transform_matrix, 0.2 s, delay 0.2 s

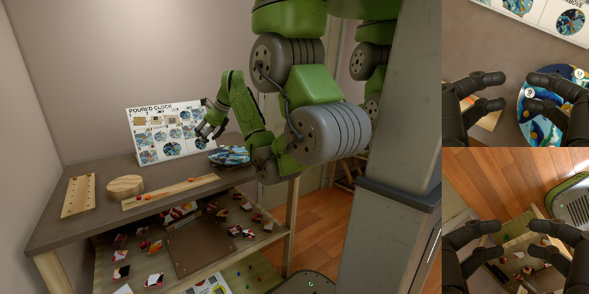R 368 -416 848, 0 0 -100, -86 51 0, 30, tips 18 -23 131, 18 23 131, -18 23 131, -18 -23 131. L 461 205 975, 52 20 -83, 37 -93 0, 23, tips 18 19 131, 18 -19 130, -18 -19 130, -18 20 130. Base. Camera -230 537 1211, 81 -47 -34, -51 -86 -5
right matrix: -0.507 -0.862 0.004 0.368 -0.862 0.507 0.002 -0.416 -0.004 -0.003 -1.000 0.848; gripper: 0.030; thumb: 0.018 -0.023 0.131; index: 0.018 0.023 0.131; middle: -0.018 0.023 0.131; ring: -0.018 -0.023 0.131
left matrix: 0.773 0.368 0.517 0.461 0.307 -0.930 0.203 0.205 0.555 0.002 -0.832 0.975; gripper: 0.023; thumb: 0.018 0.019 0.131; index: 0.018 -0.019 0.130; middle: -0.018 -0.019 0.130; ring: -0.018 0.020 0.130
base: 0.000 0.000 0.000

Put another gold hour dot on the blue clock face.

right matrix: -0.507 -0.862 0.002 0.369 -0.862 0.507 0.001 -0.415 -0.002 -0.002 -1.000 0.848; index: 0.018 0.023 0.130; middle: -0.018 0.023 0.130; ring: -0.018 -0.022 0.131
left matrix: 0.756 0.511 0.408 0.508 0.449 -0.859 0.244 0.296 0.476 -0.001 -0.880 0.979; thumb: 0.018 0.020 0.131; index: 0.018 -0.020 0.131
